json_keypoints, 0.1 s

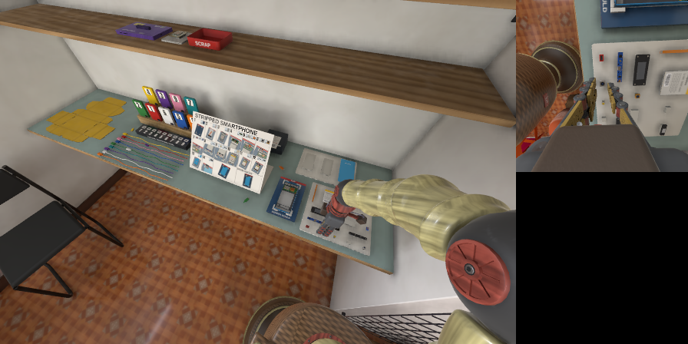R 429 153 858, 1 1 -100, 99 15 1, 24. Camera 39 232 1614, 52 31 -79, 52 -86 0
{"arm": {"points": [428.2, 152.4, 978.4, 407.2, 150.0, 858.3, 450.7, 156.6, 858.6]}}

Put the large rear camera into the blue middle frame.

{"arm": {"points": [428.6, 152.0, 973.0, 407.5, 149.4, 852.8, 451.0, 156.1, 853.1]}}
